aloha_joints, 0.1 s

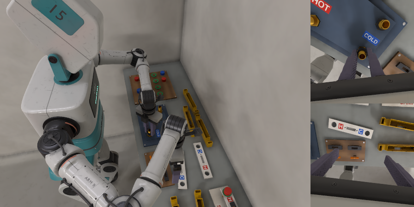R joints 91 51 -87 111 -88 94 -119, 426 -217 167, 0 0 -100, 0 -100 0, 128. L joints 69 25 -88 112 -110 90 -44, 353 52 36, 0 0 -100, 75 -66 0, 27. Torso joints 387. Base. Camera 325 -643 991, 6 68 -73, 99 -10 -2
[1.204, 0.429, -1.541, 1.962, -1.925, 1.579, -0.767, 0.21, 1.587, 0.884, -1.512, 1.940, -1.535, 1.632, -2.084, 1.00, 0.387, 0.000, 0.000, 0.000]

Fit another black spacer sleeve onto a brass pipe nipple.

[1.194, 0.429, -1.550, 1.955, -1.938, 1.568, -0.771, 0.00, 1.587, 0.884, -1.512, 1.940, -1.535, 1.632, -2.084, 1.00, 0.387, 0.000, 0.000, 0.000]
